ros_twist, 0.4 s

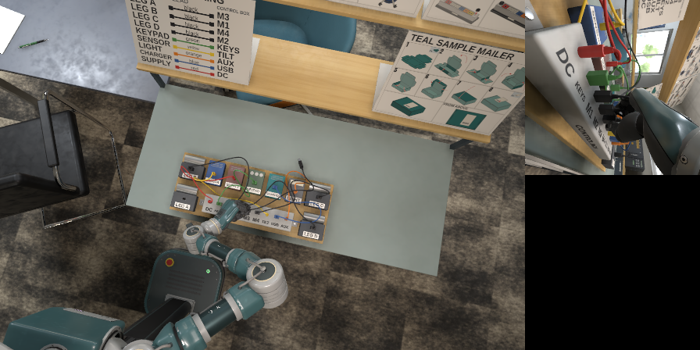R 465 -290 932, 12 -73 -67, 99 2 16, 0, tips 11 44 121, 15 64 126, 6 46 62, -10 43 56, -22 42 51. Base. Camera 415 -371 2155, 16 4 -99, 22 -98 -1

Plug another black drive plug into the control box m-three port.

twist: {linear: {x: -0.013, y: 0.000, z: -0.014}, angular: {x: 0.01, y: -0.04, z: 0.00}}
gripper: {position: 0.000}
thumb: {thumb_x: 0.000, thumb_y: 0.000, thumb_z: 0.000}
index: {index_x: 0.000, index_y: 0.000, index_z: 0.000}
middle: {middle_x: 0.000, middle_y: 0.000, middle_z: 0.000}
ring: {ring_x: 0.000, ring_y: 0.000, ring_z: 0.000}
little: {little_x: 0.000, little_y: 0.000, little_z: 0.000}
cmd_vel: {linear: {x: 0.000, y: 0.000}, angular: {z: 0.000}}
